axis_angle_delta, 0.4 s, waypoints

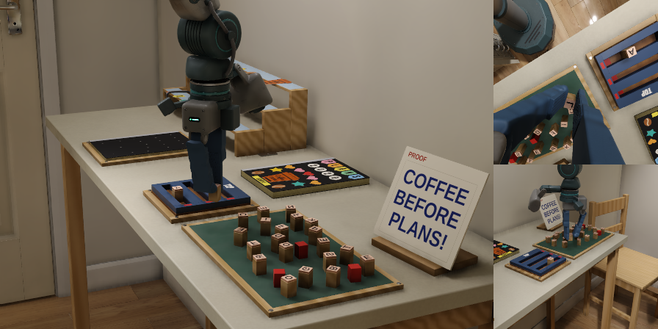R 595 36 72, 0 0 -100, 91 42 0, 15. Camera -233 -922 502, 66 69 -30, 73 -69 0

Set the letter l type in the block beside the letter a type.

position: 0.4 3.5 0.0; rotation: 0.01 0.01 1.00 46.9; gripper: 1.1
